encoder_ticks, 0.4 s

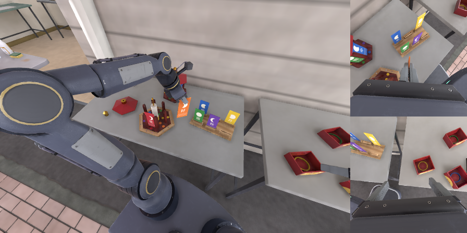R joints 15 -9 -2 106 2 56 -46, 408 -328 279, 46 21 -86, 41 -91 0, 110. L joints 12 -5 9 109 1 54 -46, 417 238 262, 38 -29 -88, -62 -79 0, 2. Torso joints 426. Camera 35 42 674, 53 34 -78, 55 -84 0
2214,1944,2026,3249,2069,2682,1520,110,2185,1987,2147,3289,2055,2661,1530,2,426

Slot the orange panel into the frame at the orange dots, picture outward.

2214,1944,2026,3249,2069,2681,1521,110,2259,1914,2059,3287,2035,2687,1552,0,426
